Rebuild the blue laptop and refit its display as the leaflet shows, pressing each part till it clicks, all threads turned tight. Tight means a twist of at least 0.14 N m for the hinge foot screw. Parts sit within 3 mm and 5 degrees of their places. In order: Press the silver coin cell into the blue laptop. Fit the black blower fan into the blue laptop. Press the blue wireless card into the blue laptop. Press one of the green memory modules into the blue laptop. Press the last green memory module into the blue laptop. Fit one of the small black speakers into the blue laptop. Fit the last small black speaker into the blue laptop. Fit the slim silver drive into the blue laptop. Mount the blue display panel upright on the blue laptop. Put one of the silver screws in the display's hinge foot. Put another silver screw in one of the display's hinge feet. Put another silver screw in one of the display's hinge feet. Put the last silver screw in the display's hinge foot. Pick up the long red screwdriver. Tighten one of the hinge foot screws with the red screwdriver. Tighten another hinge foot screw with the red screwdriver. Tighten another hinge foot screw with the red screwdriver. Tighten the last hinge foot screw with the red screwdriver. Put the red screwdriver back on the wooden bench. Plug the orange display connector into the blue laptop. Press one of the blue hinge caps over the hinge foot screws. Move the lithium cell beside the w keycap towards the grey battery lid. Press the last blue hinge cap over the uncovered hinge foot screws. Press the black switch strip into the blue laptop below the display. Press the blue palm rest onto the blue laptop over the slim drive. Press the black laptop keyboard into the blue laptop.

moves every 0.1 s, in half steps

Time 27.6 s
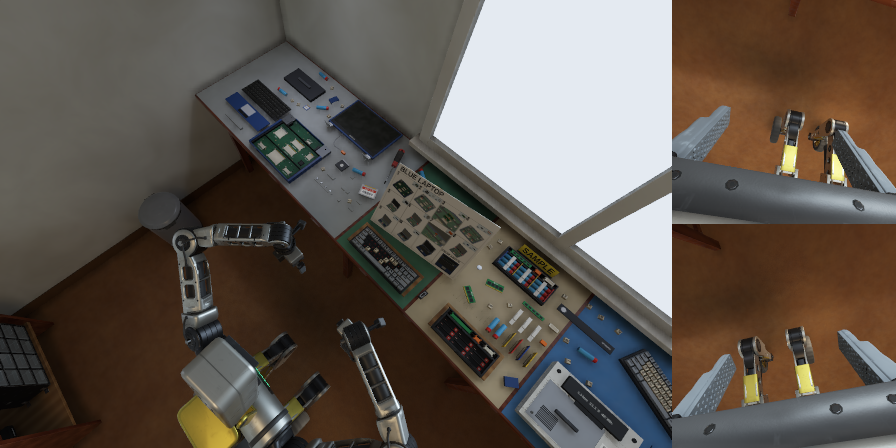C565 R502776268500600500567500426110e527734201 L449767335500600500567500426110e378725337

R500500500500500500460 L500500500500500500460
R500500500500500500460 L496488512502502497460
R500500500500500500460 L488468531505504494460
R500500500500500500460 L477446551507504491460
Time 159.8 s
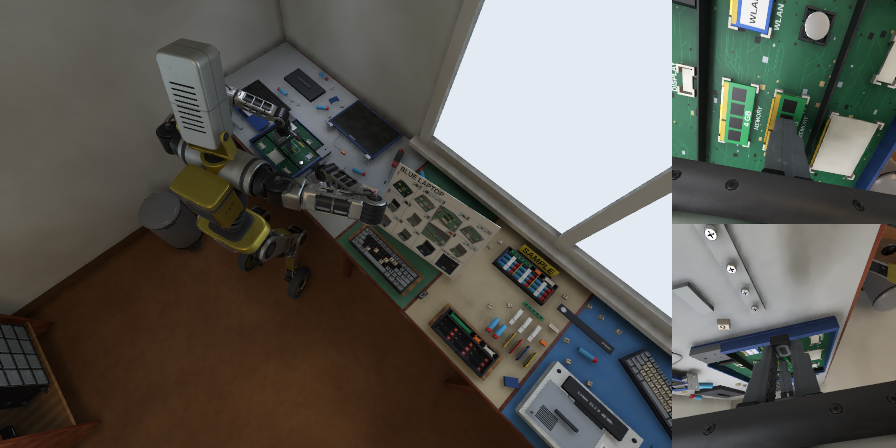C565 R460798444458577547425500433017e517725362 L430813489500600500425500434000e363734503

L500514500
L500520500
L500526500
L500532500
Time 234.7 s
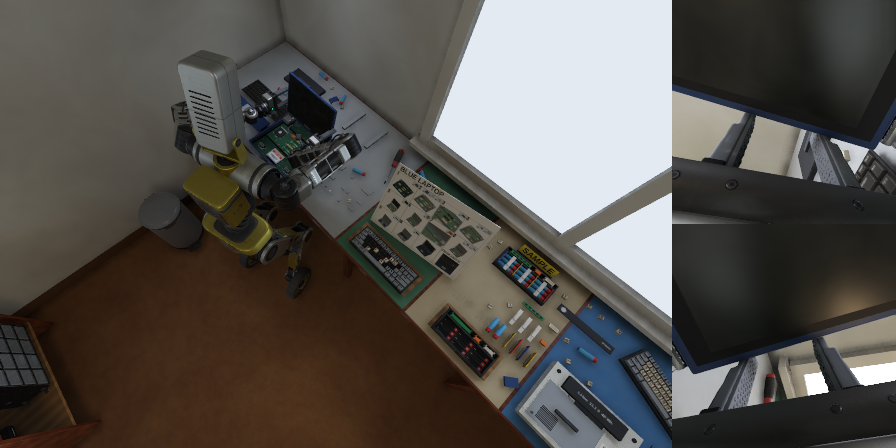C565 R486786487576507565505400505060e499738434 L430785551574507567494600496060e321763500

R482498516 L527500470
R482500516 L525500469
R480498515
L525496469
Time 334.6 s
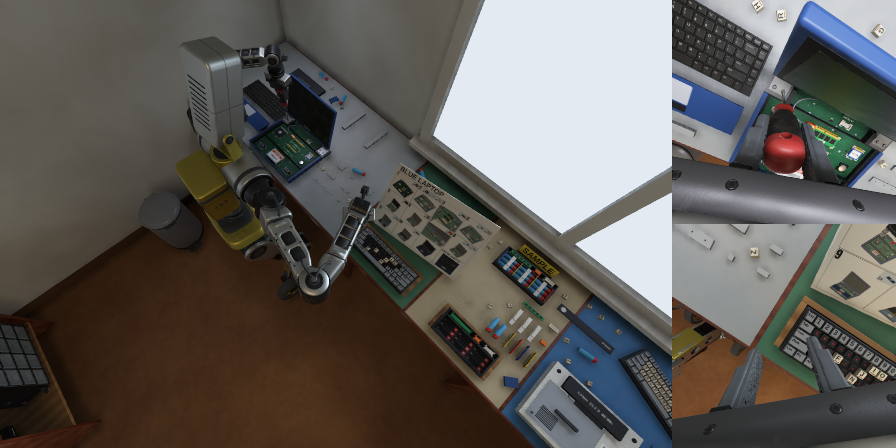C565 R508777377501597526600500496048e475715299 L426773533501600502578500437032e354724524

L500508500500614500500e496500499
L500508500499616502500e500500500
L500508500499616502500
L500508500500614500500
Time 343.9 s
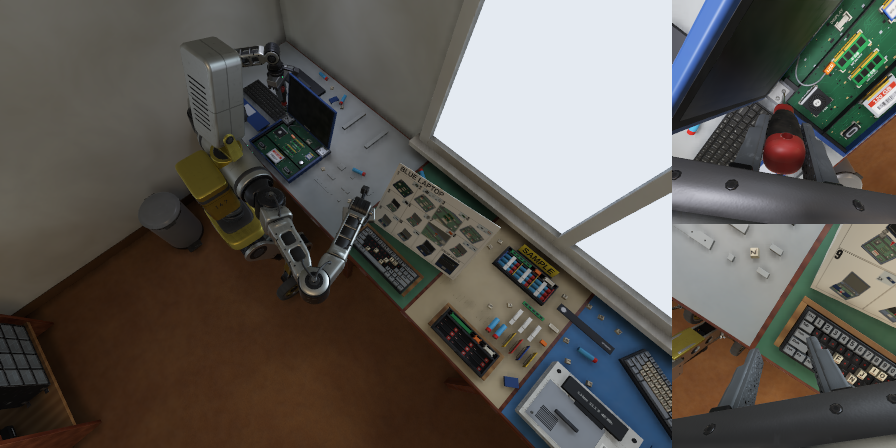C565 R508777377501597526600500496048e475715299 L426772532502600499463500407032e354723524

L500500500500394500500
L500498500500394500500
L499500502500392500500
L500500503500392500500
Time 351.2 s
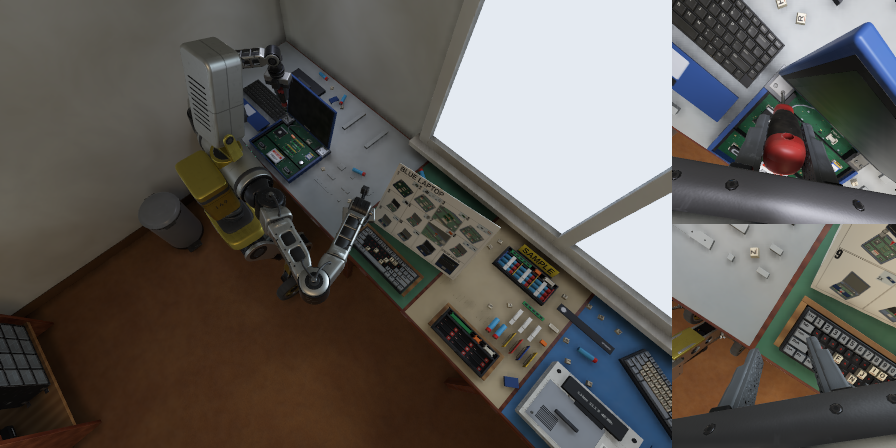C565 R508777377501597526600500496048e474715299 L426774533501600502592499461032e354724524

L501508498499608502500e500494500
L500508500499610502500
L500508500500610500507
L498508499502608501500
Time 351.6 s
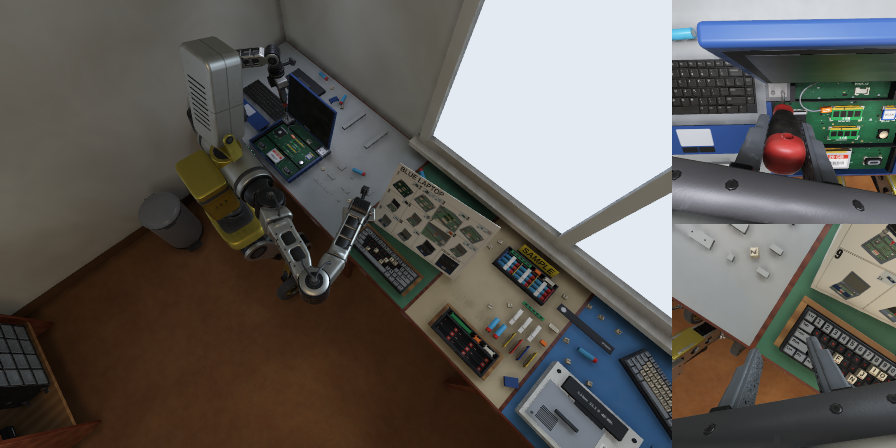C565 R508777377501597526600500496048e475715299 L427774533503600501538500407032e354723524

L498506499502608501500
L498506499502610501500
L498506499502610501500
L500506500502608501500e502494501
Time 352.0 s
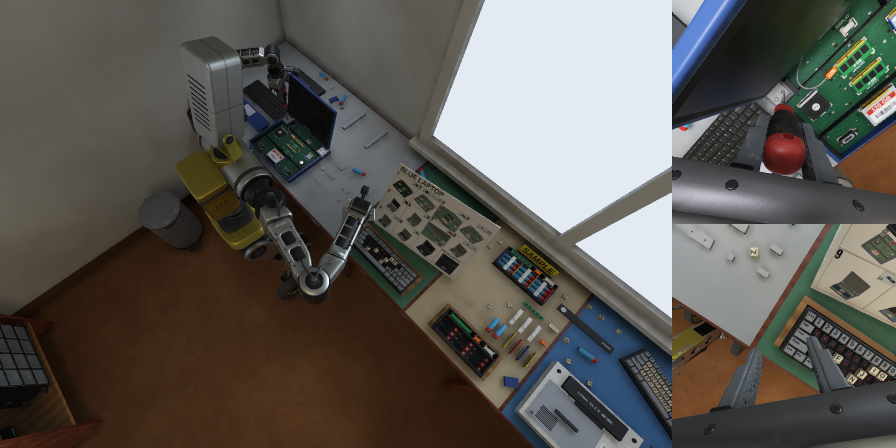C565 R508777377501597526600500496048e475715299 L426774532502600499461500408032e354724524

L499506502500608500500
L497506500500608500500
L497506500500608500500
L497506500502610501500
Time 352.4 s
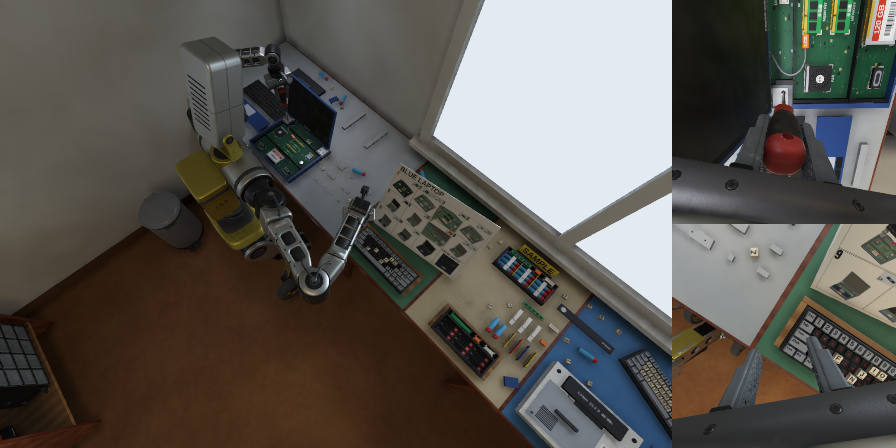C565 R508777377501597526600500496048e475715299 L426774532501600498408500462032e354723525

L499506502502610501500
L499506502500608500500
L499506502500608500500e504496501
L497506500500610500500
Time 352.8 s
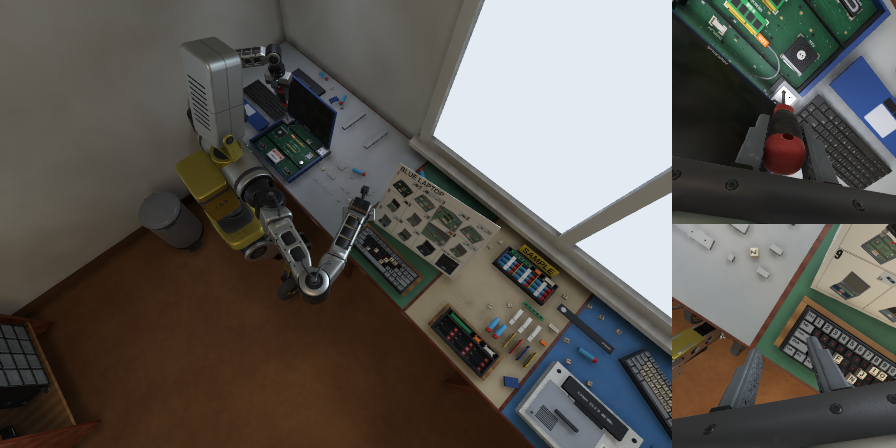C565 R508777377501597526600500496048e475715299 L426774532499600498408500538032e355723525

L497506500501610498500
L499506502500608500500
L500506503500602500500
L499506502500566500500
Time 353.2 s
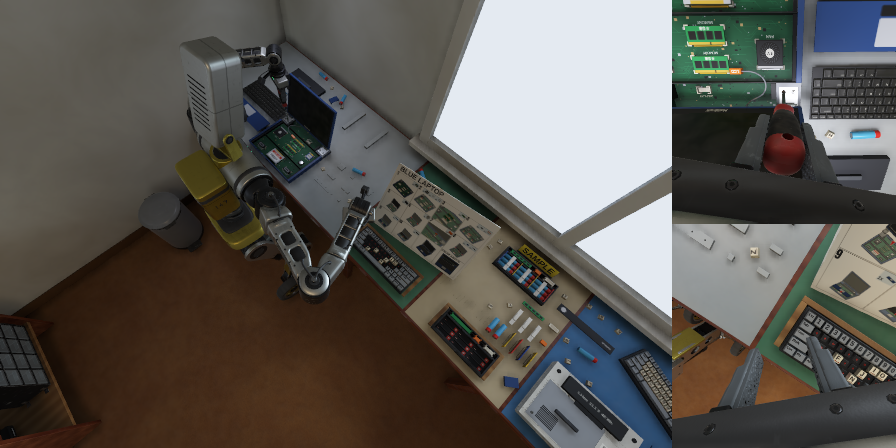C565 R508777377501597526600500496048e475715299 L426774532498600499461500592032e355723525

hold
hold
hold
L500496500502502501500
L500488500502496501500
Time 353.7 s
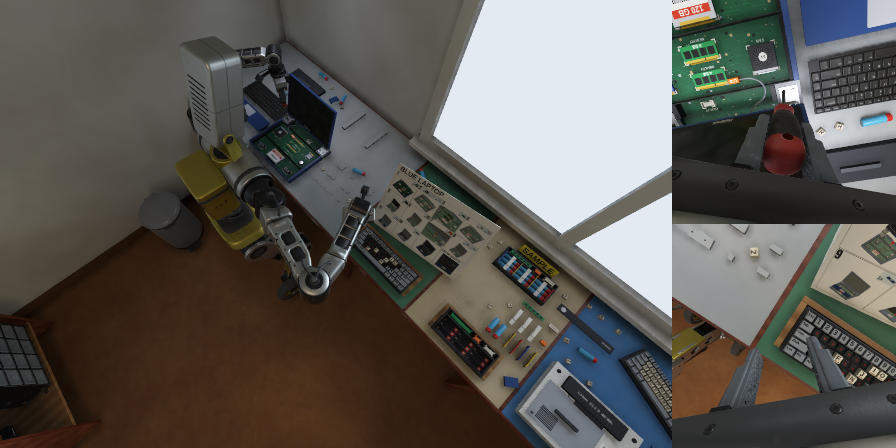C565 R508777377501597526600500496048e475715299 L426774532498600499471500596032e355723525

L500488500500458500500e502490501
L501494498500418500500
L501498498500398500500
L503500500500394500500
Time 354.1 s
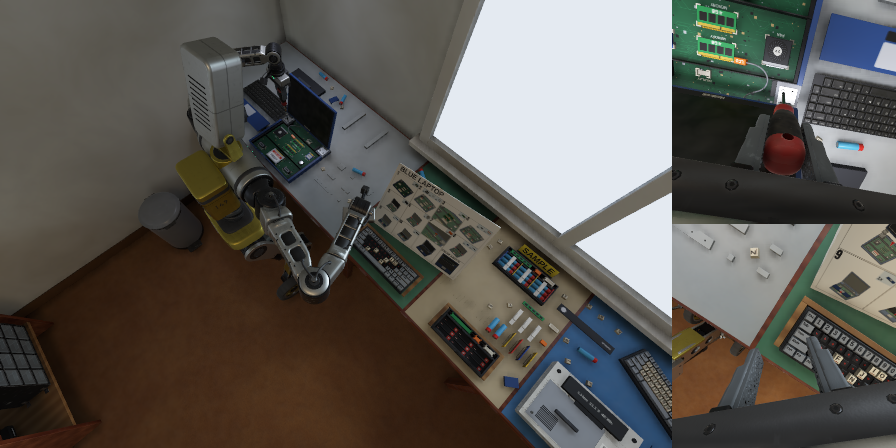C565 R508777377501597526600500496048e474715299 L426772532498600499436500577032e355722525

L503500500500394500500
L503500500500394500500
L500500500500392500500e493496499
L500500500500392500500
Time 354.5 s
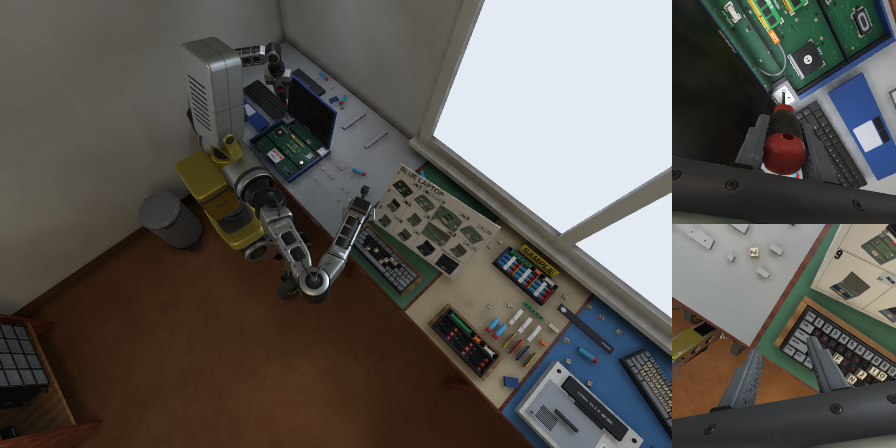C565 R508777377501597526600500496048e474715299 L426772532500600498400500509032e355723525

L500498500500394500500
L502500501500394500500
L502500501500394500500
L502500501500394500500e500498500
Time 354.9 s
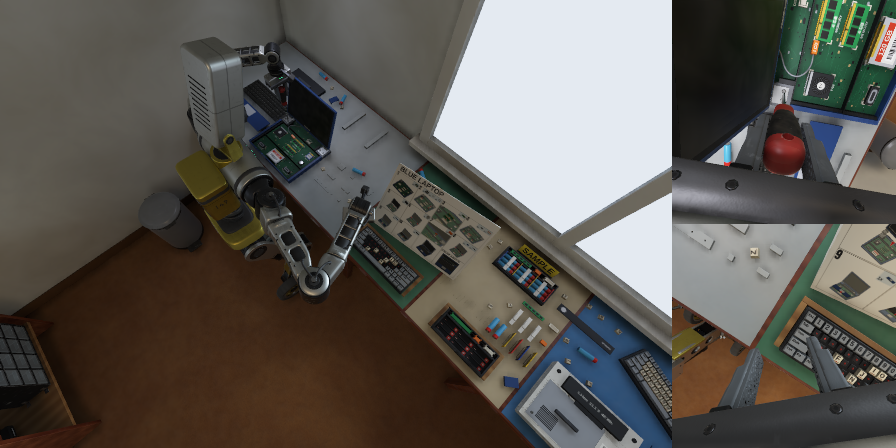C565 R508777377501597526600500496048e474715299 L426772532502600498430500429032e354723525

L500500500500394500500
L500500500500394500500
L499500502500394500500
L500498503500392500500e497496500
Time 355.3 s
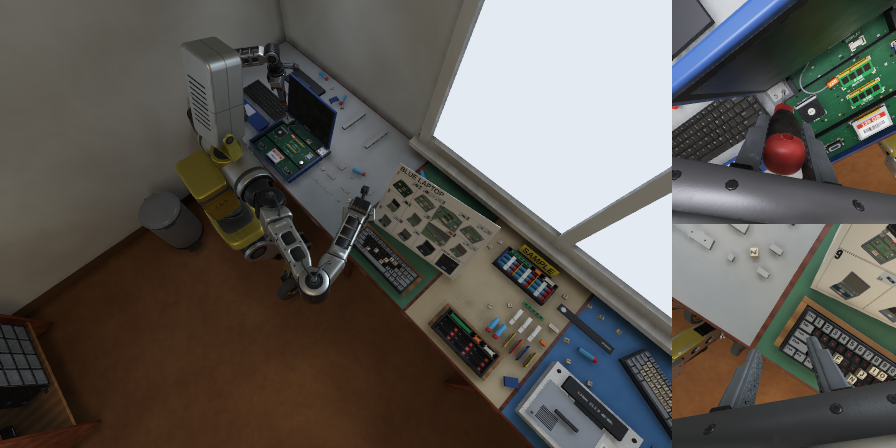C565 R508777377501597526600500496048e474715299 L426772533502600500501500400032e354723524

L500498503500392500500
L500500500500394500500
L500500500500394500500
L499500502500394500500
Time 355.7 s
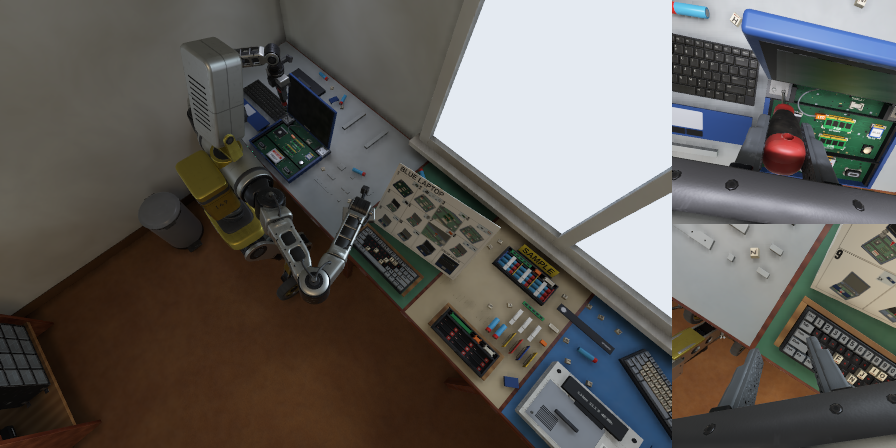C565 R508777377501597526600500496048e474715299 L426772533501600502571500430032e354723525

L499500502500394500500e504496501
L497500500500394500500
L498498499498392499500
L498502499498400499500
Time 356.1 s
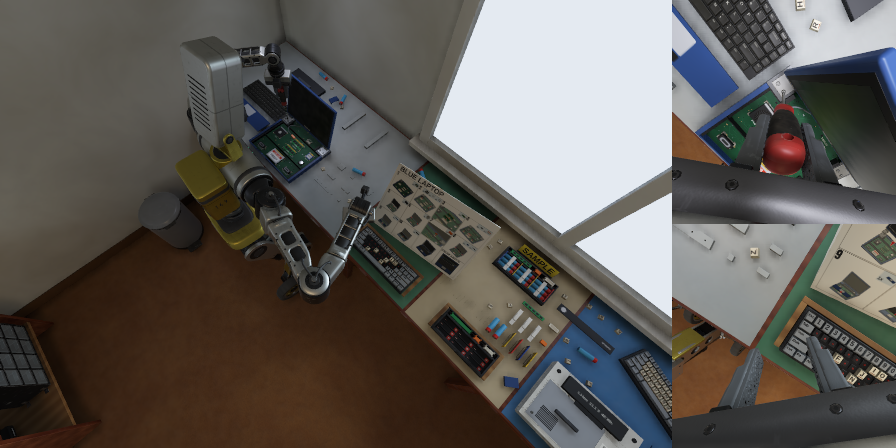C565 R508777377501597526600500496048e475715299 L426772533500600502600500501032e354723525

L500510500500438500500
L500516500502484501500
L500514500500540500500
L500508500500582500500
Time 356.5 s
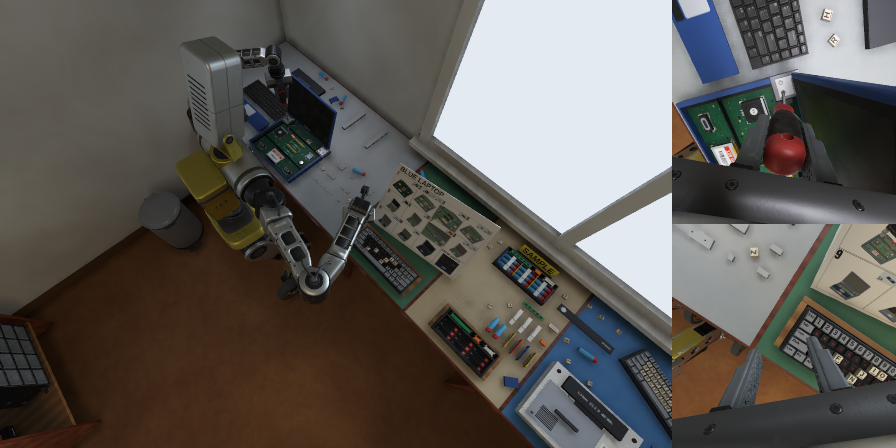C565 R508777377501597526600500496048e475715299 L426774533500600502599500516032e355723525

L502508501500604500500e493496499
L502508501500608500500e493494499
L500508500500608500500
L501508498500608500500
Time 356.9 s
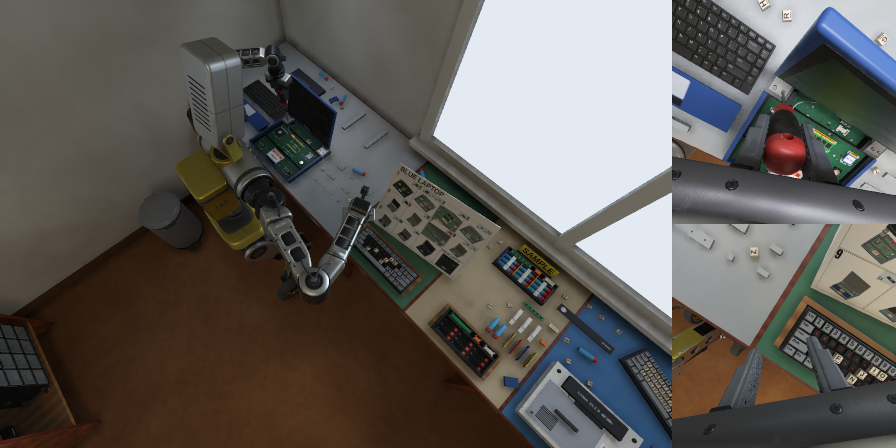C565 R508777377501597526600500496048e474715299 L426774533501600502583500444032e354723525

L501508498500608500500
L500508500500608500500
L500508500500610500500
L500508500500610500500e500498500
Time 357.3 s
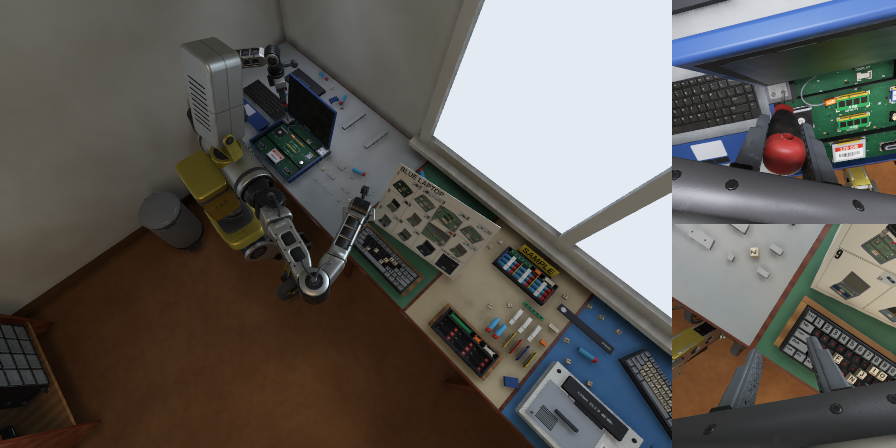C565 R508777377501597526600500496048e474715299 L426774533502600500519500402032e354723524

L498508499500608500500e500494500
L498508499500608500500
L498508499502608501500
L498508499502610501500
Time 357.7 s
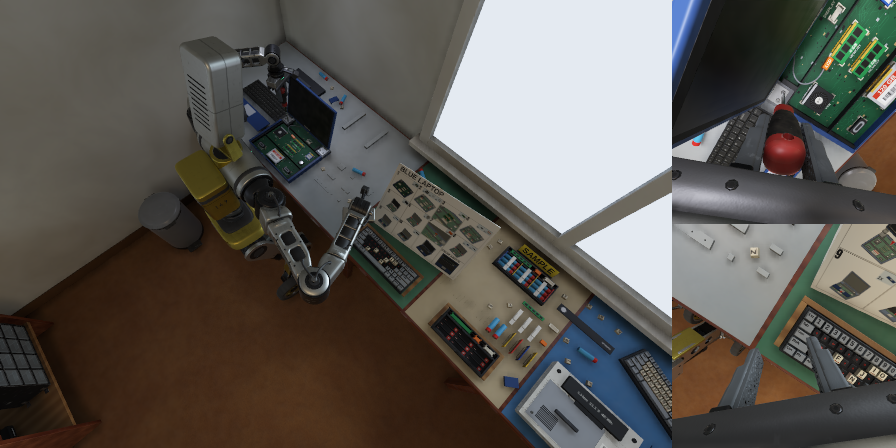C565 R508777377501597526600500496048e475715299 L426774532502600499444500417032e354723525

L497508500500610500500
L499508502500608500500
L499508502500608500500
L497508500500608500500e497496500
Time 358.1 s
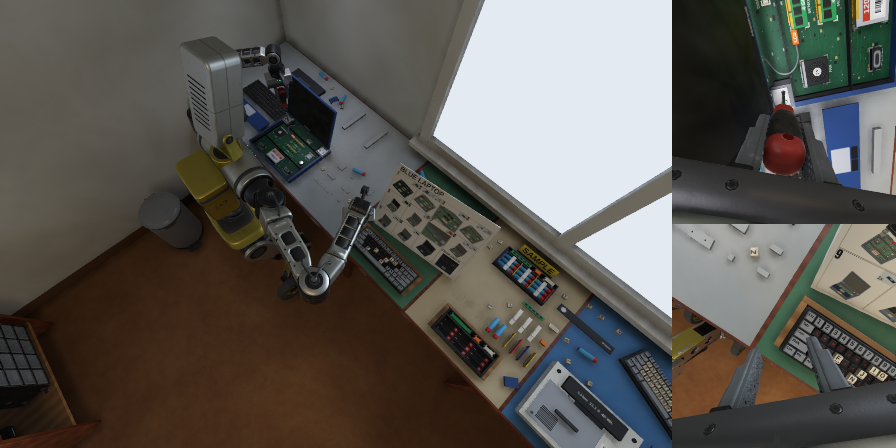C565 R508777377501597526600500496048e475715299 L426774532500600497402500481032e355723525

L497508500501608498500e500496500
L499506502501610498500e500500500
L499506502500610500500
L499506502500608500500
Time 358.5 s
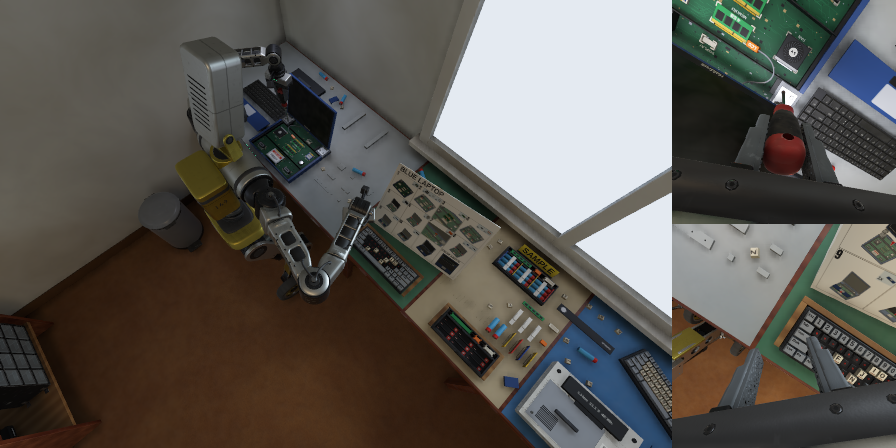C565 R508777377501597526600500496048e475715299 L426774532499600498417500556032e355723525

L499506502501608498500
L499506502501602498500
L500506503500566500500e497496500
L500506503500526500500
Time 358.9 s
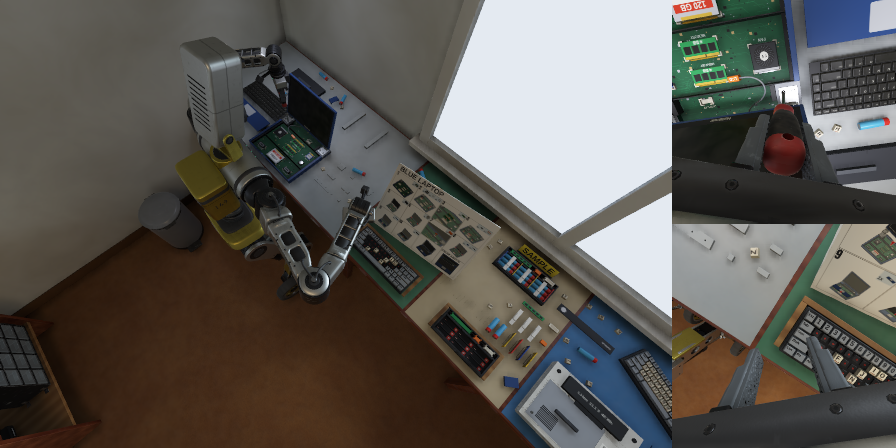C565 R508777377501597526600500496048e474715299 L426774532498600499469500595032e355723525

hold
hold
L500498500
L500488500501494498500
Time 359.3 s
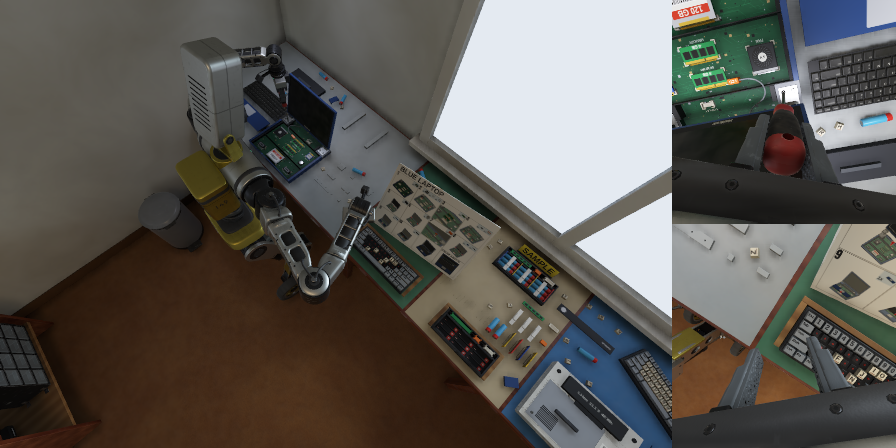C565 R508777377501597526600500496048e474716299 L426774533498600499470500595032e355722525

L500488500500458500500
L500494500500418500500
L501500498500398500500
L501500498500394500500
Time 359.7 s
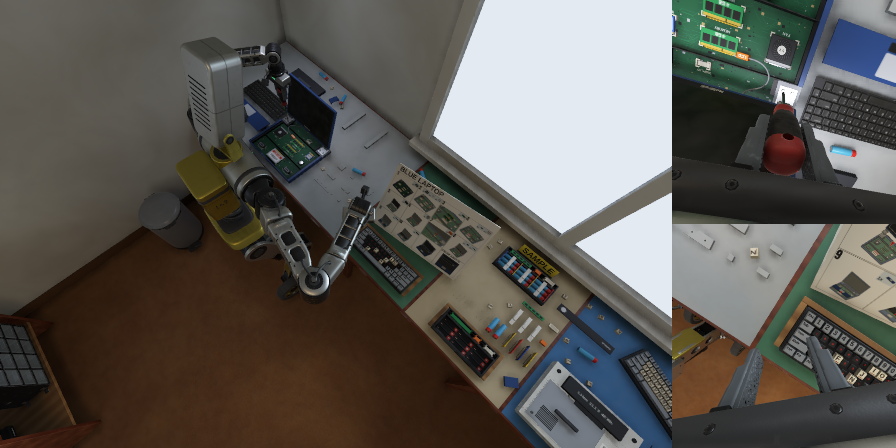C565 R508777377501597526600500496048e474716299 L426772532499600498422500563032e355723525

L501498498500394500500e497492500
L502498501500394500500
L502498501500394500500
L501502498500400500500
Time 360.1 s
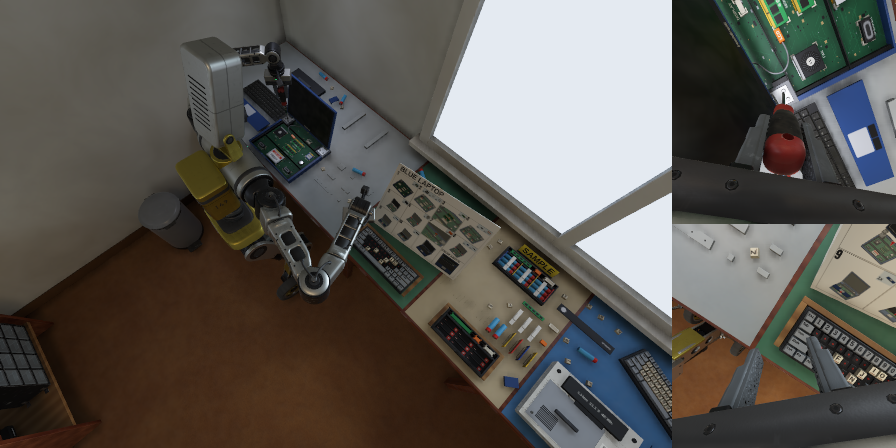C565 R508777377501597526600500496048e474715299 L426772532500600498401500490032e354722525

L501510498500436500500
L500518500500482500500
L499514502500532500500
L499508502500570500500
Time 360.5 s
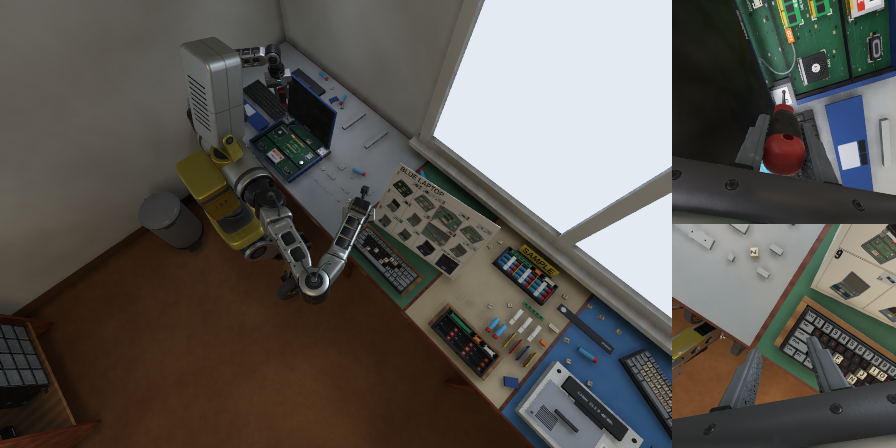C565 R508777377501597526600500496048e474715299 L426774532501600498401500488032e354723525

L499508502500588500500
L499508502500590500500
L499508502500590500500e504496501
L499508502502592501500
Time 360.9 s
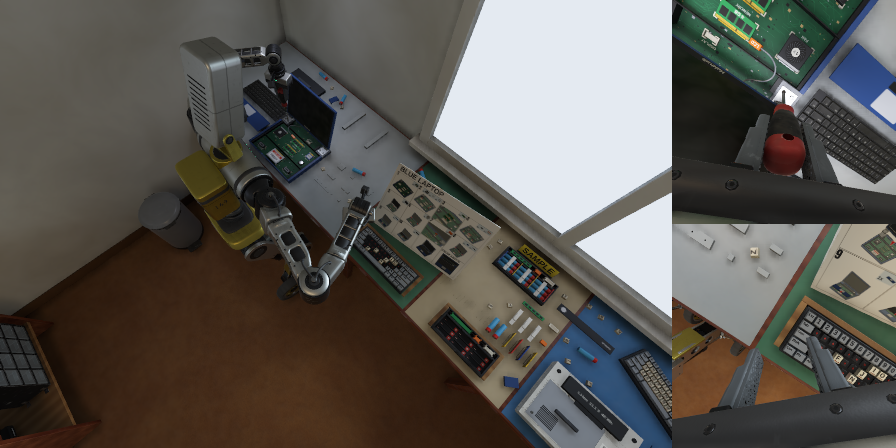C565 R508777377501597526600500496048e475715299 L426774532499600498414500550032e355723525

L499508502502592501500
L499508502500586500500
L499508502500556500500
hold
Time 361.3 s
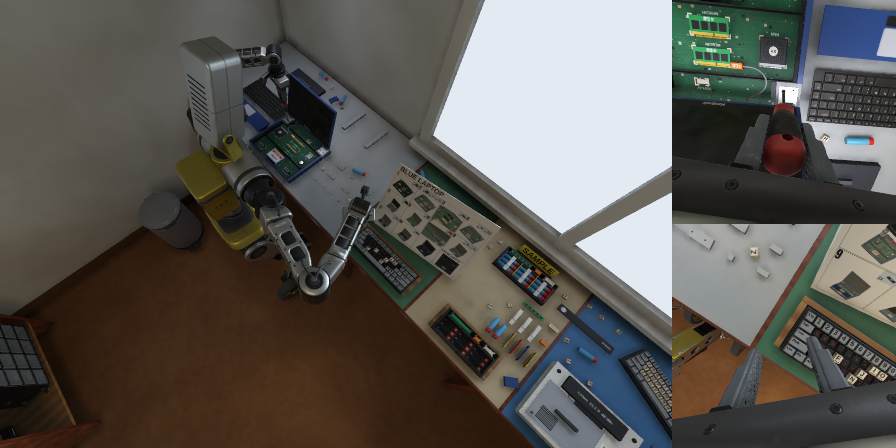C565 R508777377501597526600500496048e475715299 L426774533499600499445500584032e355723525

hold
hold
L498504499500492500500
L498502499500482500500
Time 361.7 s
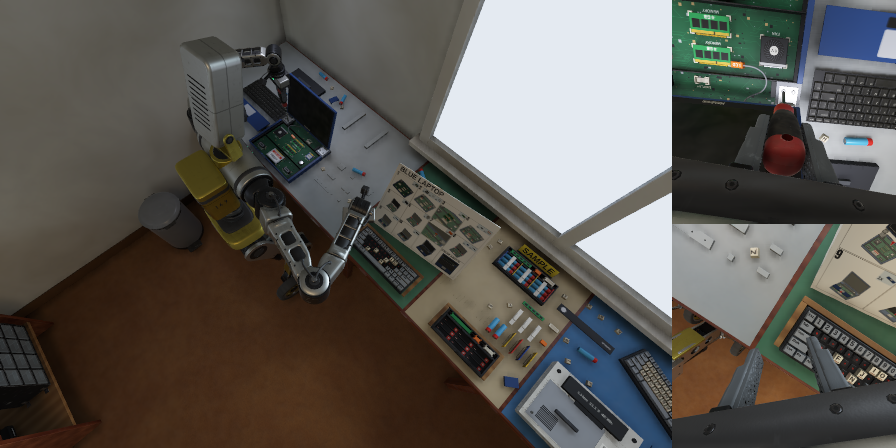C565 R508777377501597526600500496048e475715299 L426774533499600499442500581032e355723525

L498490499499484502500
L501478498500492503500
L507476495500486500500
L510486490500472500500
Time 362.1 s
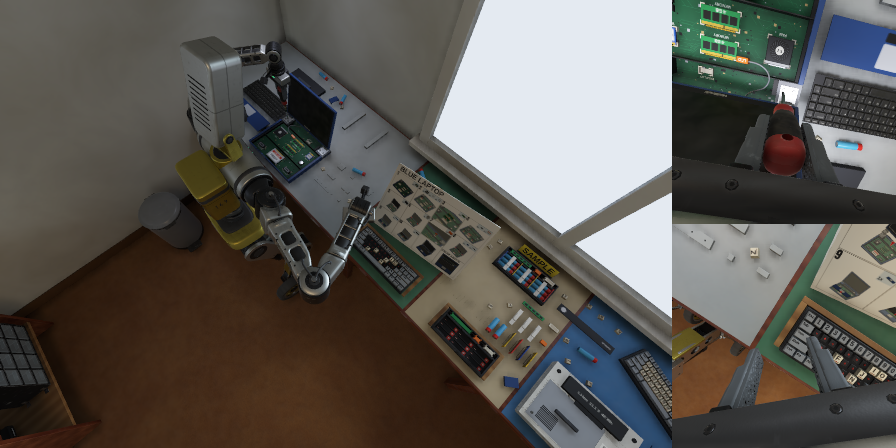C565 R508777377501597526600500496048e475715299 L426770532499600498432500574032e356722525

L515494484500454500500
L520496478500442500500e517492504
L524498473500428500500
L528498468500416500500
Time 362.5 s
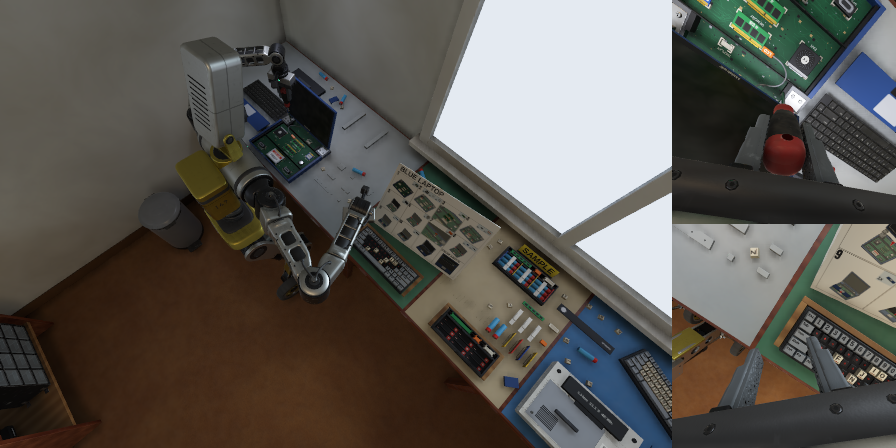C565 R508777377501597526600500496048e475715299 L431770527499600498406500535032e359721525

L532498467500406500500
L535498466500400500500
L534498463500396500500
L536498462500394500500
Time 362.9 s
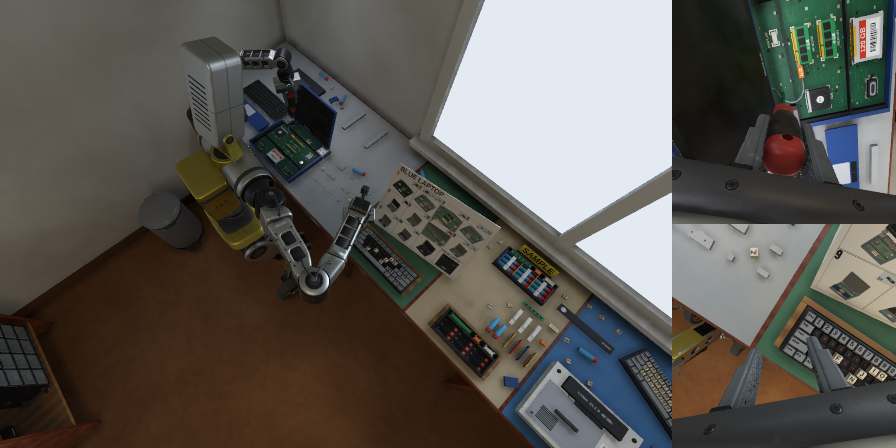C565 R508777377501597526600500496048e474715299 L438769519501600498407500463032e365722526

L536496462500394500500e534492502
L534496463500394500500
L536496465500394500500
L536498465500394500500
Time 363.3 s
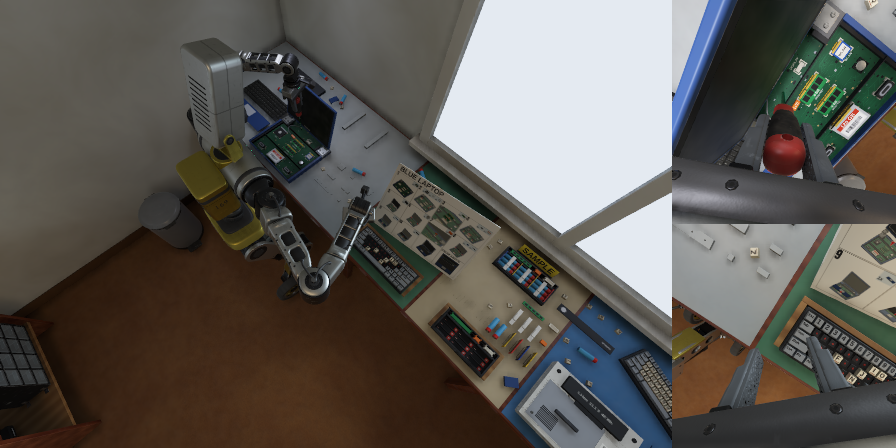C565 R508777377501597526600500496048e474716299 L446769512501600499460500408032e374721526

L534498463500394500500
L534496463500394497500
L534496463500394497500
L534498463500394500500e549494490
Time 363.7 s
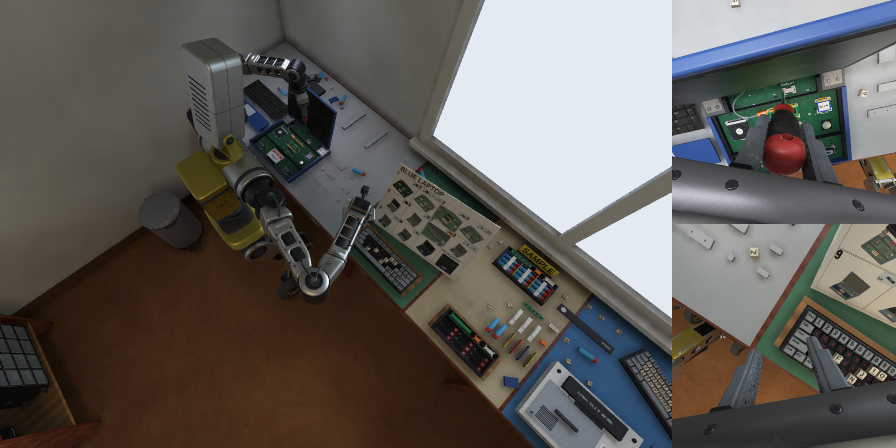C565 R508777377501597526600500496048e474716299 L453768505503600501526500404032e382722525

L534498463499394502500e547494489
L536498465500394500500e548496487
L534498463500394500500e544498487
L534498463500396500500e545496485
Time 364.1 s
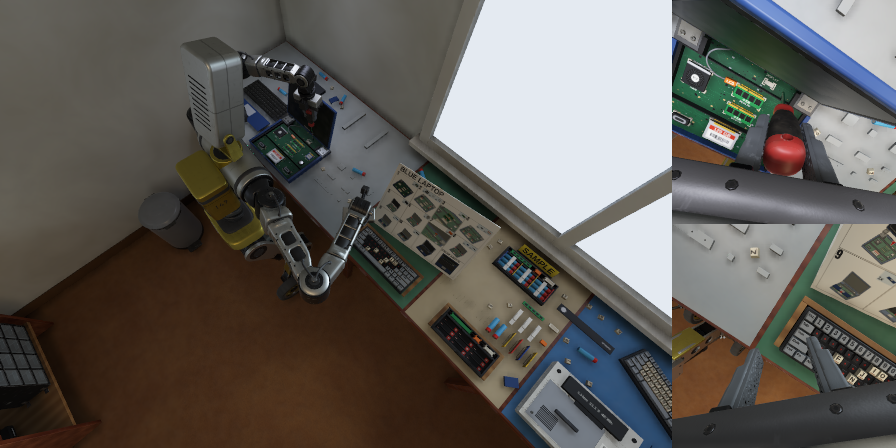C565 R508777377501597526600500496048e475715299 L461768496500600502591500458032e393721522

L533496465500400497500
L529498467501404498500
L527496470500414500500
L524498473498424499500
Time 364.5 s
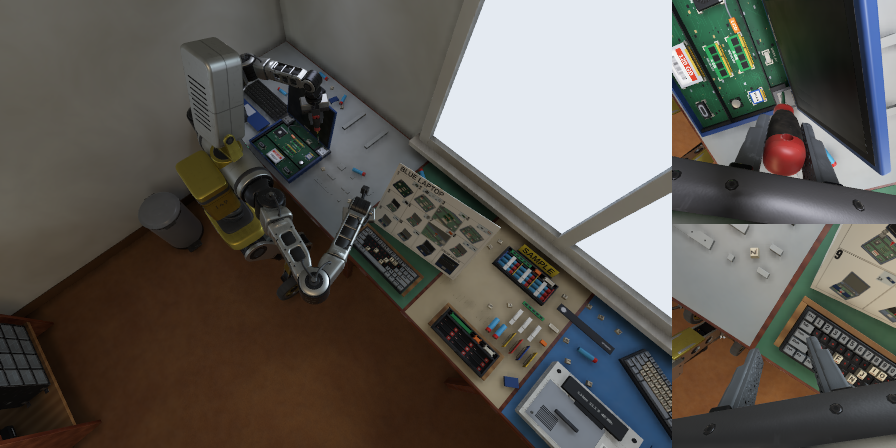C565 R508777377501597526600500496048e474716299 L467767489499600502597500524032e402721519

L522500476498434499500
L518502481500444500500
L513510487500458500500
L509518489500472500500
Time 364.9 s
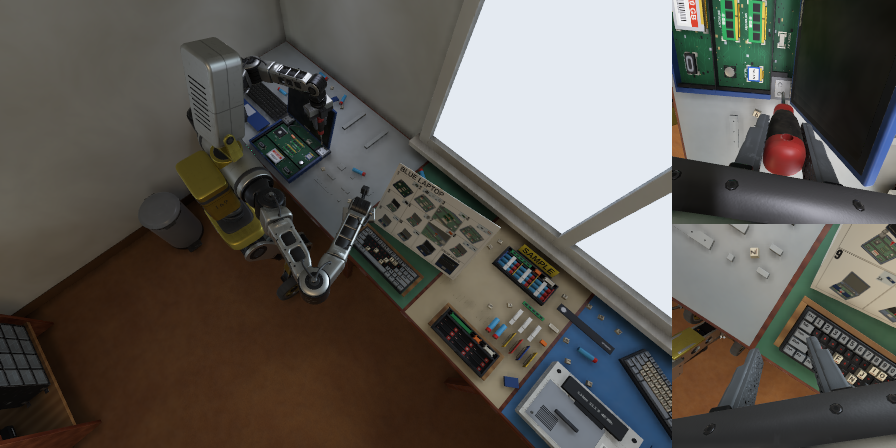C565 R508777377501597526600500496048e474716299 L471768486499600502583500555032e407722516

L504514495500486500500
hold
L500500500
hold
L500500500500500500500
L496502502500494500500
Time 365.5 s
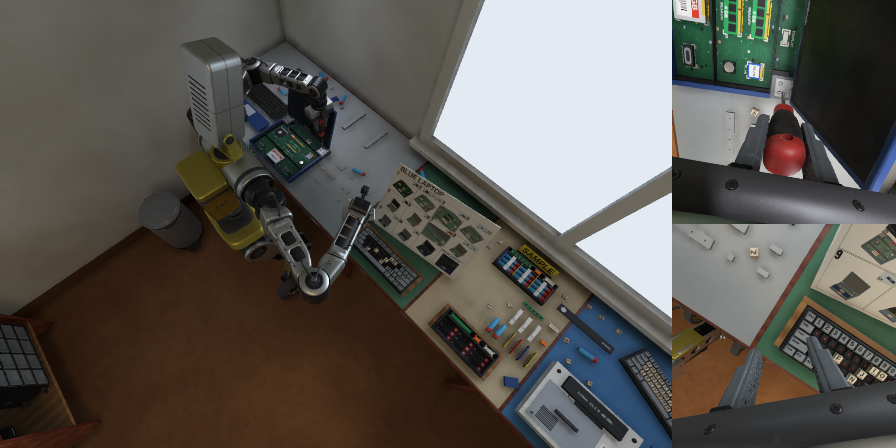C565 R508777377501597526600500496048e474716299 L471770485499600502580500561032e407723516

L490504503500488500500
L488504503500484500500
L486504504501482498500
L488504506501484498500
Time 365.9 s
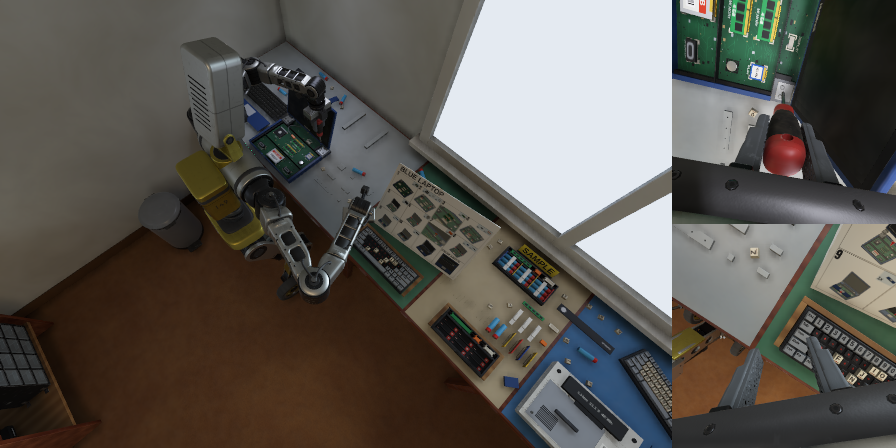C565 R508777377501597526600500496048e474716299 L469771486499600502574500568032e405724517

L490504503500488500500
L494502501e496496502
L497500500e500494500
L499504502500498500500e500500500
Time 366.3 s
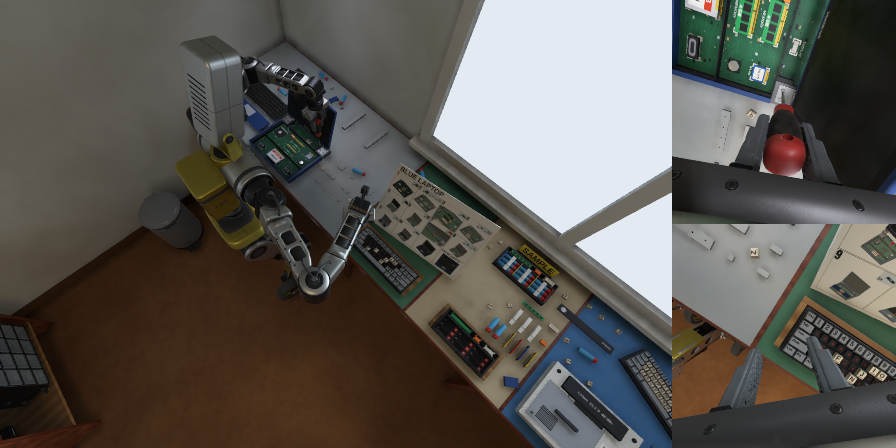C565 R508777377501597526600500496048e475715299 L467772486499600502569499573032e404723518

L499510502e500504500
L500512500
L500512500500508500500
L500510500500548500500
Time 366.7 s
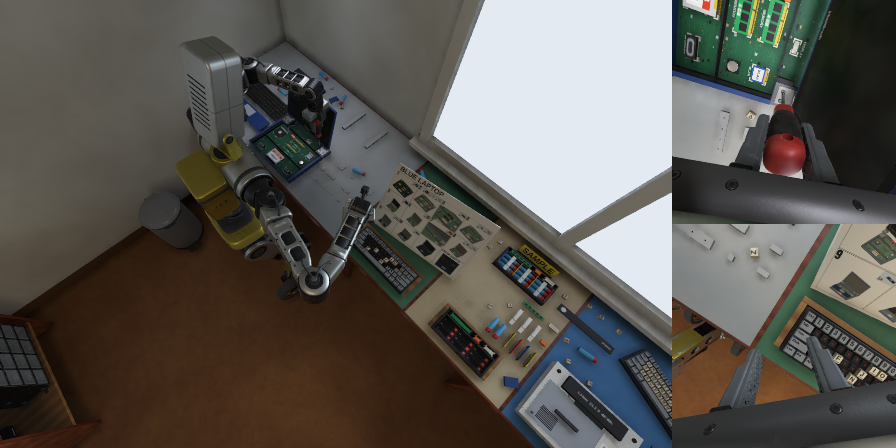C565 R508777377501597526600500496048e475715299 L467773486499600502568499573032e404724518

L502508501500588500500
L502508501500608500500
L502508501500614500500e500498500
L503508500500616500500e499492502
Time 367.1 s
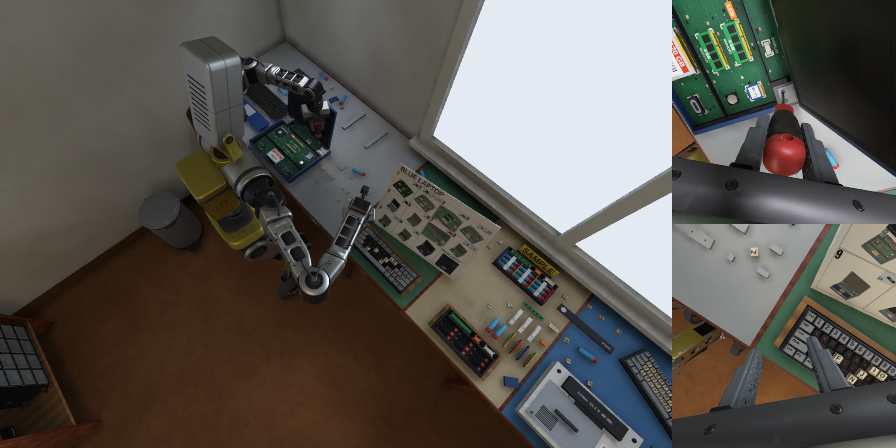C565 R508777377501597526600500496048e475715299 L468773486500600502598499519032e403724518

L501508498500614500500
L501508498500614500500
L501508498500614500500
L501508498500614500500
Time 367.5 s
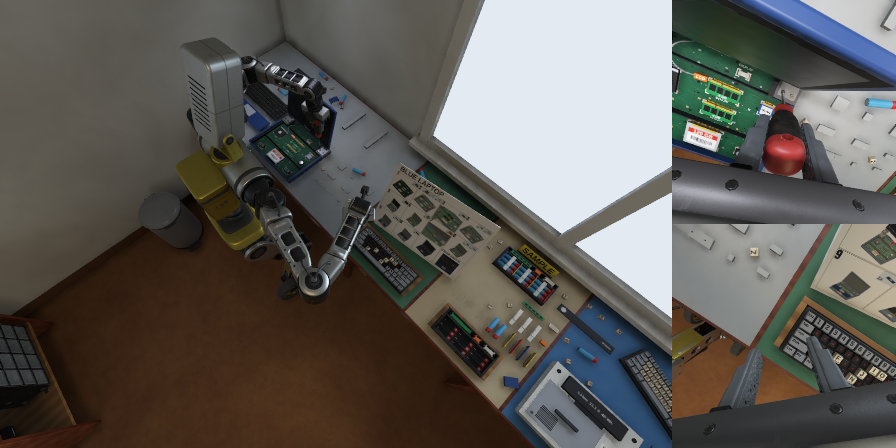C565 R508777377501597526600500496048e474716299 L468773486502600502580500440032e403723518

L500508500500614500500e500496500
L500508500499616502500
L500508500500616503500
L498508499502614501500
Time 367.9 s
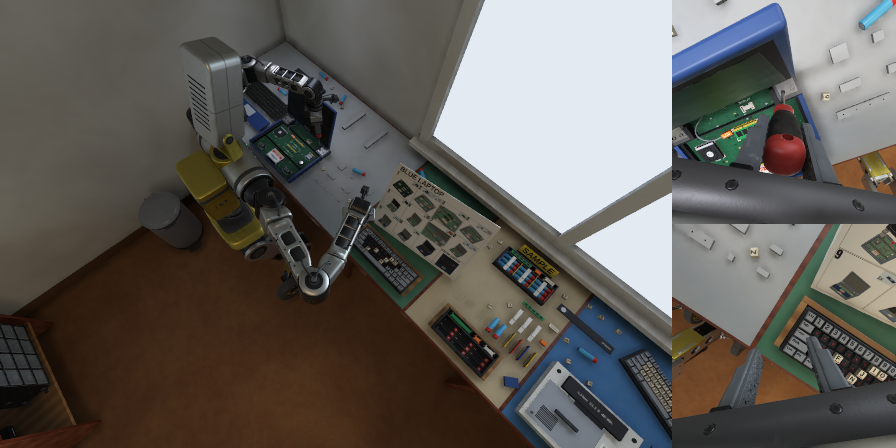C565 R508777377501597526600500496048e474715299 L468773486502600499499499400032e403723518

L498508499502614501500
L498508499500614500500e500500500
L497508500500614500500e500498500
L497508500502614501500e500500500
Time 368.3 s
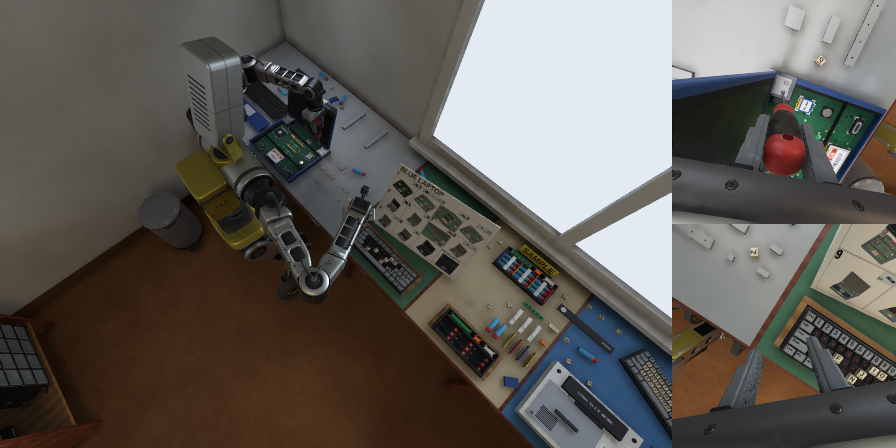C565 R508777377501597526600500496048e475715299 L468774485501600498433500426032e403722518

L497508500502614501500e504498498
L497508500502614501500e504498498
L499508502502616501500e504498498
L499508502500616503500
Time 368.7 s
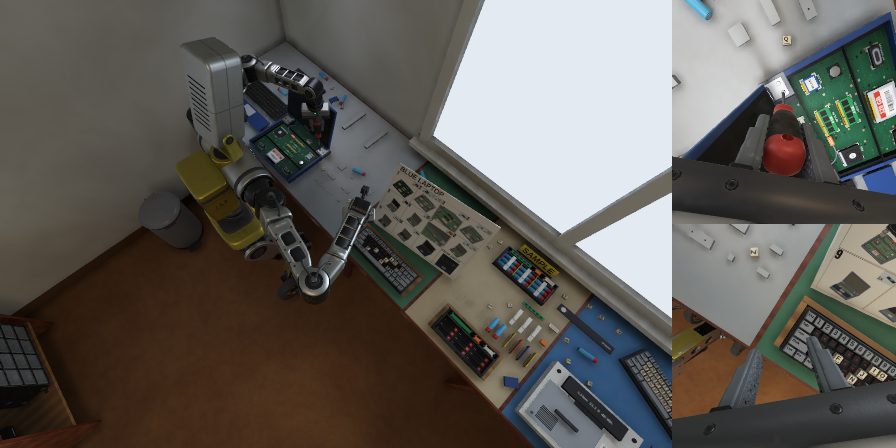C565 R508777377501597526600500496048e475716299 L468774485500600499401500511032e403722518

L499508502500614503500
L497506500500614500500
L496506502500614500500
L498506503500614500500e500498500
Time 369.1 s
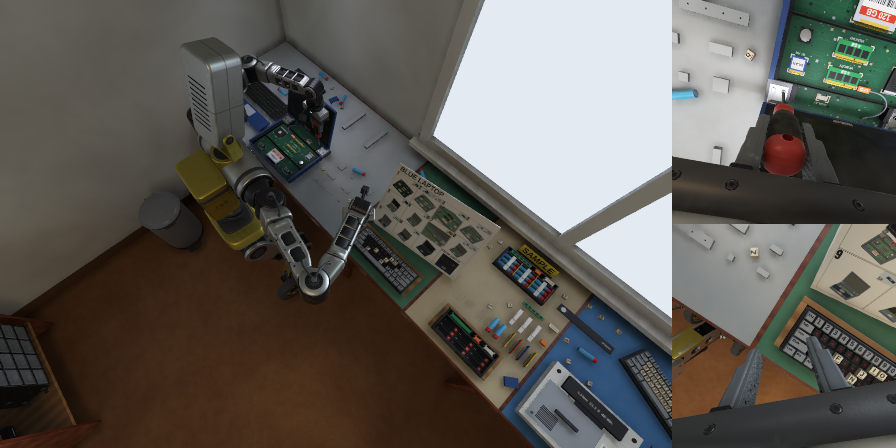C565 R508777377501597526600500496048e474716299 L467774486499600499441500581032e403722518

L500506503500614503500
L500506503502614501500
L499506502502608501500
L499506502500568500500
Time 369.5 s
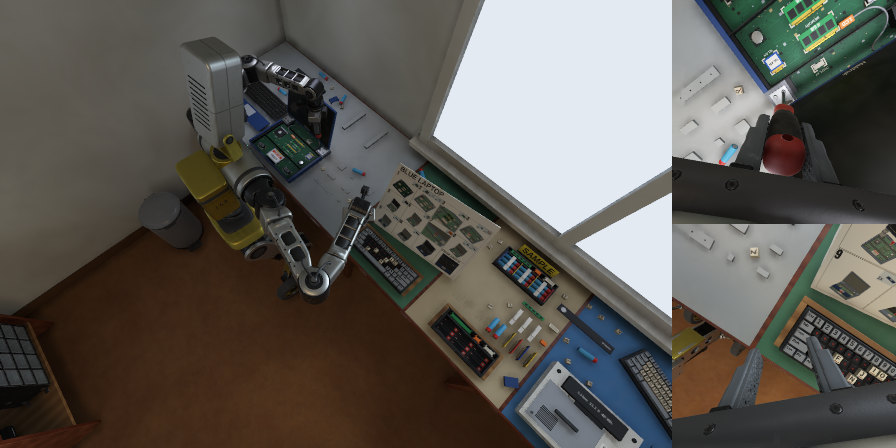C565 R508777377501597526600500496048e474715299 L467774486498600501509499600032e404722518

L500506503500526500500
hold
hold
L500498500e504490498
